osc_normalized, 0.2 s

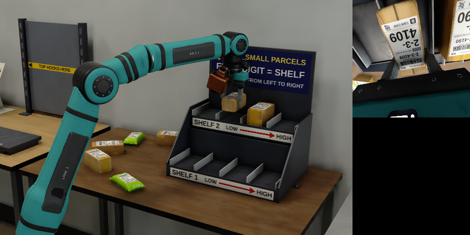R 817 -242 259, 0 0 -100, 21 -98 0, 53. Camera -677 -1233 734, 73 62 -29, 65 -76 0

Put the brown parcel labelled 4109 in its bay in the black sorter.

[0.003, -0.005, 0.003, 0.008, 0.006, -0.009, 0.21]
